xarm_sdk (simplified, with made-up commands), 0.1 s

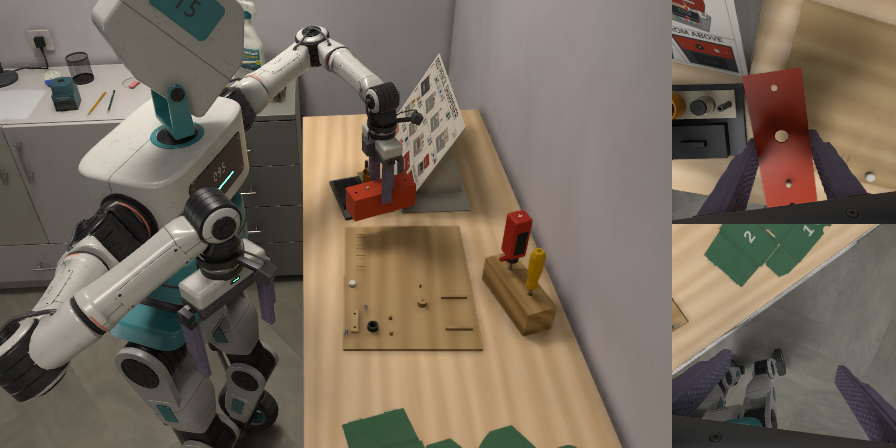R 330 -310 301, 0 0 -100, -36 -93 0, 128. L 376 350 139, 0 0 -100, 66 -75 0, 58. Base. Camera 722 -875 1094, -27 72 -64, 94 34 -3
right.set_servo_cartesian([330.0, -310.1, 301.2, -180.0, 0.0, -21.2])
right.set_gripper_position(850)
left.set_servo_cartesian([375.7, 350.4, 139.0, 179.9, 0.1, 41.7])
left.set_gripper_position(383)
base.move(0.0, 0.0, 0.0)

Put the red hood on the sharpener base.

right.set_servo_cartesian([329.8, -310.1, 301.3, -180.0, -0.1, -21.2])
left.set_servo_cartesian([369.4, 365.3, 141.0, 179.9, 0.1, 50.7])
left.set_gripper_position(306)
base.move(0.0, 0.1, 0.0)
